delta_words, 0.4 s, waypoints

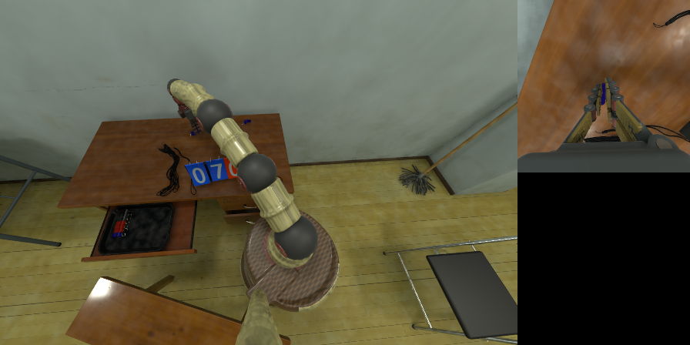R -374 778 754, 2 100 3, 65 1 -76, 7. Base. Camera 938, 0 86 50, 100 0 0

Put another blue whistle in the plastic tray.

R left 39 up 5 near 140 tipaway 10 ccw 25 tipright 10 close 3 B500500500
